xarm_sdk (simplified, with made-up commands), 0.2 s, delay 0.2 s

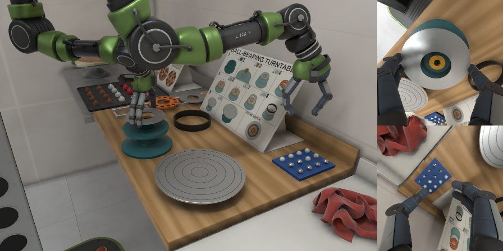R 620 -411 201, 0 0 -100, -71 71 0, 45, tips 0 -32 145, 12 30 147, -12 31 147. L 337 -27 119, 0 0 -100, 79 62 0, 122, tips 0 63 145, 12 -76 144, -12 -76 144. Base. Camera -58 -837 522, 51 73 -45, 82 -57 0
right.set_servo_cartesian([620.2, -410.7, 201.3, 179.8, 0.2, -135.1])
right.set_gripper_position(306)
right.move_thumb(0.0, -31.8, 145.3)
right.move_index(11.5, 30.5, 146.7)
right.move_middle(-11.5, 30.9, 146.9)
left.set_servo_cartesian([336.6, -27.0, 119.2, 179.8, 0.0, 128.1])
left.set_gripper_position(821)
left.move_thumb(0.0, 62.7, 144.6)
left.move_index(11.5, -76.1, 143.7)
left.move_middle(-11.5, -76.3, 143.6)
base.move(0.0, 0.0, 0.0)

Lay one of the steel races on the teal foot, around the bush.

right.set_servo_cartesian([620.1, -410.3, 201.5, 179.8, 0.1, -135.1])
right.move_thumb(0.0, -31.9, 145.2)
right.move_index(11.5, 30.2, 146.6)
right.move_middle(-11.5, 30.6, 146.9)
left.set_servo_cartesian([336.7, -28.1, 116.2, 180.1, 0.2, 127.9])
left.set_gripper_position(722)
left.move_thumb(0.0, 37.9, 146.5)
left.move_index(11.5, -59.5, 148.6)
left.move_middle(-11.5, -59.4, 148.6)
base.move(0.1, 0.0, 0.0)
